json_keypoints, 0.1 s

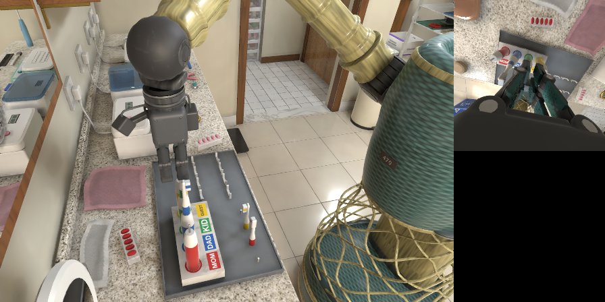R 779 25 1032, 0 -1 -100, -8 -100 1, 10. Camera 826 460 1428, -25 -73 -63, -95 32 1
{"arm": {"points": [778.6, 25.8, 1151.9, 780.3, 39.5, 1031.8, 777.8, 9.7, 1032.1]}}

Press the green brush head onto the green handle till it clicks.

{"arm": {"points": [778.9, 26.1, 1148.7, 780.1, 34.4, 1028.6, 778.4, 14.4, 1028.8]}}
